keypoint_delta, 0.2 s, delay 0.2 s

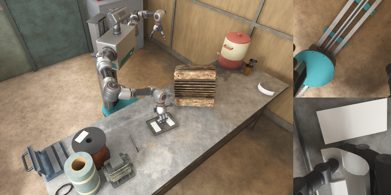R 113 1173 954, 7 99 -14, 44 -16 -88, 7, tips 0 -14 144, 23 9 146, 0 11 147, -23 10 146. L 116 995 1907, 0 100 0, 94 0 -33, 126, tips 0 74 145, 23 -73 147, 0 -73 147, -23 -73 147. Base. Camera 1198, 0 70 71, 100 0 0

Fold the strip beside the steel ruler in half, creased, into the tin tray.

R500502499485504528513494473t500499501i500532506m500533506r500532506 L500500500t500500500i500500500m500500500r500500500 B500500500
